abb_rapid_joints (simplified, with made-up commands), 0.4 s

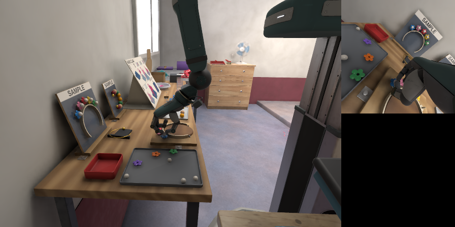R joints -7 78 116 -53 0, 462 61 27, 3 0 -100, 99 11 3, 0, tips 17 36 105, 19 56 107, 6 43 70. Torso joints 867. Base. Camera 340 659 327, 15 -93 -34, -99 -17 1
MoveAbsJ [-6.5,78.0,116.4,-53.0,0.1], v10, fine, tool0;
g_MoveTo 0.0;
Set_thumb [17.4,36.0,105.4];
Set_index [18.8,55.6,106.8];
Set_middle [6.2,43.4,70.2];
Set_torso [867.1];
Set_base [0.0,0.0,0.0];

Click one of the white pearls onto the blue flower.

MoveAbsJ [-6.4,78.4,116.2,-53.1,0.0], v10, fine, tool0;
g_MoveTo 5.9;
Set_thumb [17.3,31.5,105.4];
Set_index [17.8,60.8,106.7];
Set_middle [6.1,43.5,70.4];
Set_base [-0.3,0.0,0.0];
